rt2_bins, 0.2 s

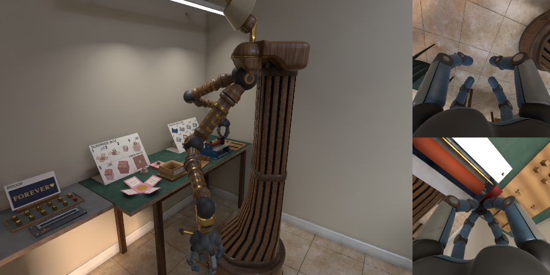R 204 -648 154, 0 0 -100, -60 -80 0, 21, tips 0 -21 177, 20 0 176, 0 20 177, -21 0 177. L 257 738 -3, 0 0 -100, 52 -86 0, 59, tips 0 40 179, 39 0 179, 0 -39 179, -39 0 179. Base. Camera 190 1549 826, 8 -95 -30, -100 -8 0

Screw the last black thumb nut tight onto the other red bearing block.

0 128 128 129 128 127 43 247 128 128 128 128 128 128 128 128 128 128 128 128 128 128 128 128 128 128 178 128 128 128 128 128 128 128 128 128 128 128 128 128 128 128
